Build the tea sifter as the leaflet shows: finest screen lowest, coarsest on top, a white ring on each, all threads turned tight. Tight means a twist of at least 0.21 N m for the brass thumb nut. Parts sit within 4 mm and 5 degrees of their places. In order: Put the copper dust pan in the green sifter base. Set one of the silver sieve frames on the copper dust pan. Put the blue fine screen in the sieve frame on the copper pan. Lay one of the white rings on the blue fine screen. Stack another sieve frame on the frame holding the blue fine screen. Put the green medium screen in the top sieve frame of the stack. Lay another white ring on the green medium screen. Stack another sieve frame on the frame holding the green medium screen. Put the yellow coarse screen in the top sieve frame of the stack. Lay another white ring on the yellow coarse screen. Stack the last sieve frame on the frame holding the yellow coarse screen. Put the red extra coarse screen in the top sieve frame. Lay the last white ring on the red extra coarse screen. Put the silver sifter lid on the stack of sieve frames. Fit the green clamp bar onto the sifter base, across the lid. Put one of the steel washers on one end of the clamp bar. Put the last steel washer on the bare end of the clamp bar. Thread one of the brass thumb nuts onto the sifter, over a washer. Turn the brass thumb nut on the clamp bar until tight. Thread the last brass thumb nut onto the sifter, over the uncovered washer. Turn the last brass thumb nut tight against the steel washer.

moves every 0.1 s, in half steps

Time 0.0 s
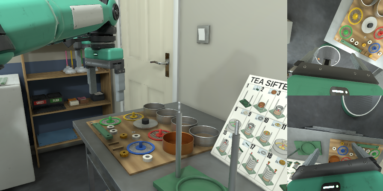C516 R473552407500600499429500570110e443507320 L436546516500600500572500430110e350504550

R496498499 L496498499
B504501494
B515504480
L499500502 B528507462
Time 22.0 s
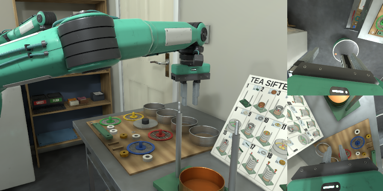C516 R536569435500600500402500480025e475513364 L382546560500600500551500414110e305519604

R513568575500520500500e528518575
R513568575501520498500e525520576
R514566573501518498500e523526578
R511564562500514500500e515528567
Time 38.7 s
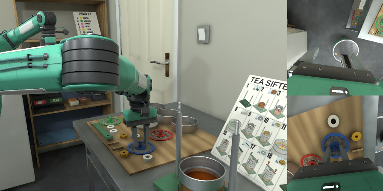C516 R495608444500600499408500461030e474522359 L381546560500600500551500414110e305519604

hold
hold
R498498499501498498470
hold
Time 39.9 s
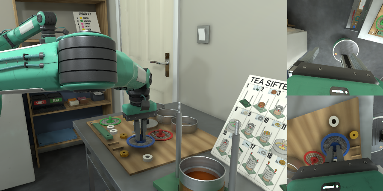C516 R495599444500600500408500461010e473520357 L382546560500600500551500414110e305519604

R507392483498502499500e484462483
R513392470498504499500e480464475
R520398460500506500500e478472470
R525404451499508502500 L499498498
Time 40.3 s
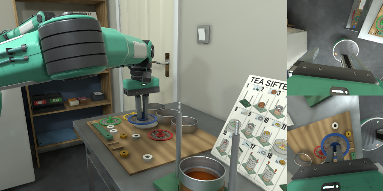C516 R498577439501600500407501463010e468513351 L381546560500600500551500414110e305519604

R529408446499508502500
R531408445500506500500
R529408444500506500500
R529408446498508499500
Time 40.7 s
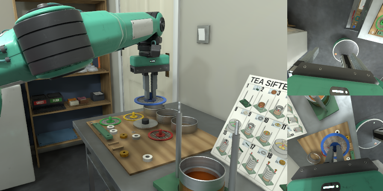C516 R504557428500600501405500468010e464511344 L382546560500600500551500414110e305519604

R531410445498508499500e485478487
R533412439498508499500
R537426432500508500500
R544442421500508500500
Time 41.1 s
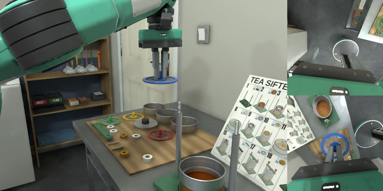C516 R512539415500600500403500474010e460508341 L381546560500600500551500414110e305519604

R550464410500508500500
R553480405499508498500
R556492404499508498500e488506484
R553502407498508499500
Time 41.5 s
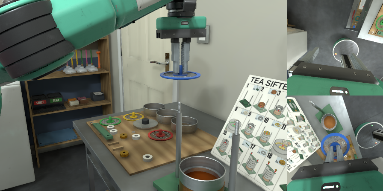C516 R523534395500600500402500480010e457509337 L382546560500600500551500414110e305519604

R549520412500508500500
R544544423499506498500
R530576448
R513598477
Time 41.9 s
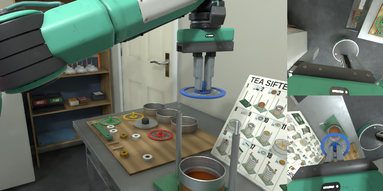C516 R533544379500600500401500484010e456515333 L382546560500600500551500414110e305519604

R504606495500500500500
R499608502e495526488
R498604501e497522491
R498602501e498522493
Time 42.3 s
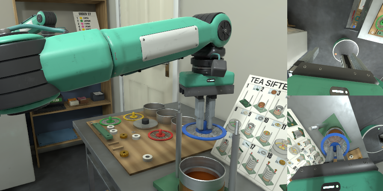C516 R533567379500600500401500484010e455521330 L382546560500600500551500414110e305519604

R498590499
R498570499
R498550501
R498534501
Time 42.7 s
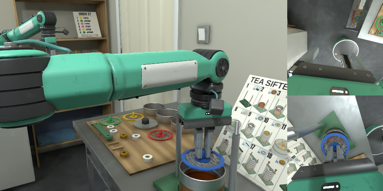C516 R533584379500600500401500484010e454525329 L382546560500600500551500414110e305519604

R498514501
hold
R498496499
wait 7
R496498501
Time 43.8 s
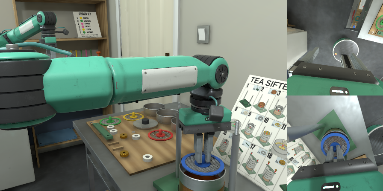C516 R533586379500600500401500484010e454525329 L382546560500600500551500414110e305519604

hold
R498496501
R498496501
hold
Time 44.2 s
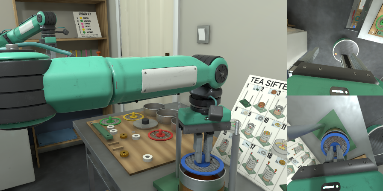C516 R533586379500600500401500484010e454525329 L382546560500600500551500414110e305519604

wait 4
R498500499
R498504499
R498508499
R498510499
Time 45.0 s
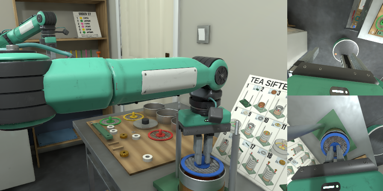C516 R533587379500600500401500484010e454526329 L382546560500600500551500414110e305519604

R498510499
R498510499
R498508501
R498508501
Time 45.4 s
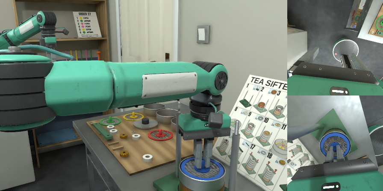C516 R533590379500600500401500484010e455526329 L382546560500600500551500414110e305519604

R498508501
R496510499
R496510499
R498508499
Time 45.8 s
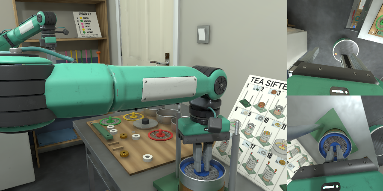C516 R533592379500600500401500484010e455527329 L382546560500600500551500414110e305519604

R498508499
R498508501
R498510501
R498508499
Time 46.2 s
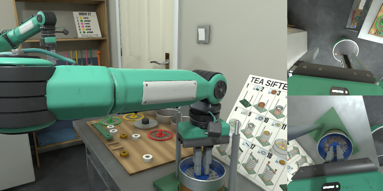C516 R533595379500600500401500484010e455527329 L382546560500600500551500414110e305519604

R498504499
hold
hold
R498500499500500500512
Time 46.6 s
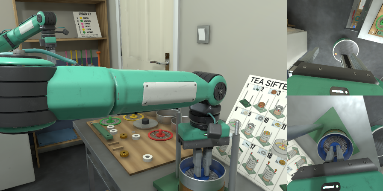C516 R533595379500600500401500484012e455527330 L382546560500600500551500414110e305519604

hold
hold
hold
R498486501
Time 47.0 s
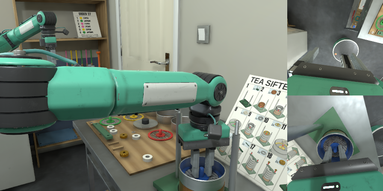C516 R533595378500600500401500484022e455527330 L382546560500600500551500414110e305519604

R498466501
R498438499
R496410499e499478502
R496394501e499470504
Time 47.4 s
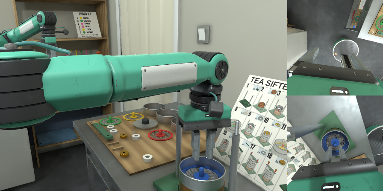C516 R533581379500600500401500484022e454525329 L382546560500600500551500414110e305519604

R496388501
R498386499500500500500
R498386501
R488394513
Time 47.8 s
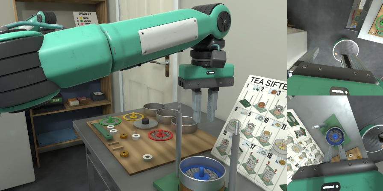C516 R533557379500600500401500484022e455520330 L382546560500600500551500414110e305519604

R471410535
R456432558500498500522
R442466577500496500500e507480512
R435494585500496500500e505484510
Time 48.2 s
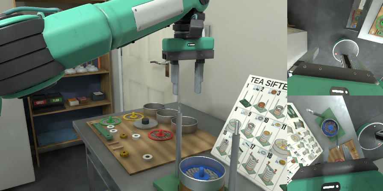C516 R523546392500600500402500482044e456515333 L382546560500600500551500414110e305519604

R434508589500496500500
R437526586500496500500
R444550577500494500500
R452572563
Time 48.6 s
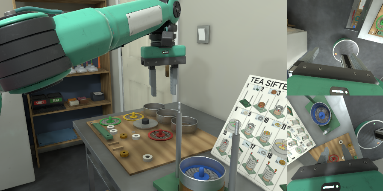C516 R511554410501600499402501478044e457514335 L381546560500600500551500414110e305519604

R462590549501496502500
R472598540502496501500e510512509
R473602536502496501500
R473600536502496501500
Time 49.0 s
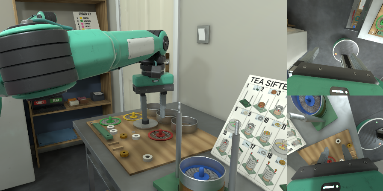C516 R505575418500600500403500476044e460517337 L382546560500600500551500414110e305519604

R473598536500496500500
R476590531500496500500
R484578520
R490562512e512510514
